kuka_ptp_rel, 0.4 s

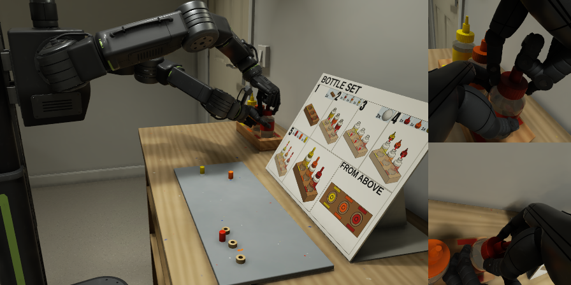R joints 109 13 -127 66 84 -77 107, 661 -157 121, 0 1 -100, 59 -80 -1, 16, tips 12 18 104, 12 57 105, 5 37 54, -8 34 48, -18 34 44. L joints 82 -21 -111 46 -149 76 -10, 658 -156 79, 73 -38 -57, -46 -89 0, 38, tips 14 -14 104, 20 -64 105, 7 -65 105, -8 -36 47, -18 -35 42. Torso joints 694. Base. Camera 3 -1088 406, 42 85 -33, 89 -45 0

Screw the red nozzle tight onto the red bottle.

R: GRIP(0.8)
R: SET_middle({middle_x 0.0, middle_y 1.1, middle_z -0.5})
R: SET_ring({ring_x 0.3, ring_y 1.3, ring_z -1.2})
R: SET_little({little_x -0.3, little_y 0.9, little_z -0.8})
L: PTP_REL {A1 0.02, A2 0.06, A3 0.01, A4 0.11, A5 -0.01, A6 0.03, A7 0.04}
L: GRIP(23.5)
